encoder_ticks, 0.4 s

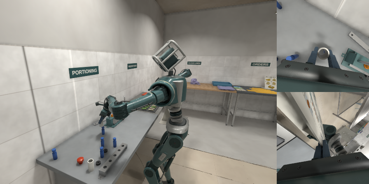R joints 58 121 -87 119 -51 92 -92, 108 -409 187, -40 61 -68, -87 -1 50, 2. L joints 73 60 -83 110 54 -76 -110, 512 301 139, 43 13 -89, 28 -96 -1, 32. Torso joints 426. Base. Camera -145 1074 638, 38 -89 -25, -92 -39 1
2707,3421,1055,3398,1469,3093,1004,2,2875,2734,1104,3301,2658,1188,799,32,426,0,0,2048

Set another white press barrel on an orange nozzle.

2707,3420,1056,3398,1470,3094,1006,0,2900,2619,1112,3334,2675,1159,741,27,426,0,0,2048
